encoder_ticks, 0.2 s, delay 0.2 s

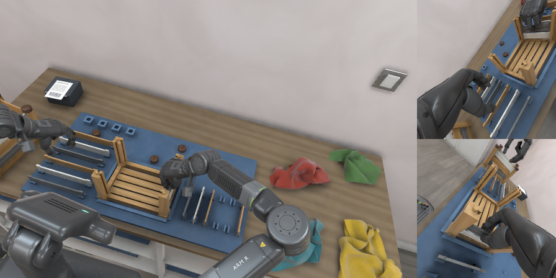R joints 124 42 -119 106 130 -43 -41, 455 -88 116, 2 1 -100, 9 100 1, 1, tips 15 38 125, 25 54 126, 7 56 125, -10 43 56, -22 42 51. L joints 106 77 -71 123 94 -76 20, 419 272 220, 1 0 -100, -88 48 -1, 40, tips 15 -20 124, 24 -75 126, 6 -75 126, -10 -40 66, -22 -39 59. Torso joints 206. Base. Camera -29 -242 1003, 64 7 -77, 24 -96 11
3456,2531,693,3258,3522,1562,1576,1,15,38,125,25,54,126,7,56,125,-10,43,56,-22,42,51,3253,2923,1237,3453,3118,1185,2280,40,15,-20,124,24,-75,126,6,-75,126,-10,-40,66,-22,-39,59,206,0,0,2048

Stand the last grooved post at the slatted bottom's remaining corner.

3455,2530,692,3258,3521,1562,1576,0,18,51,121,22,46,124,6,50,123,-11,43,56,-22,42,51,3208,3087,1216,3612,2961,1166,2555,40,15,-20,125,24,-75,126,6,-74,126,-10,-40,66,-21,-39,59,206,0,0,2048
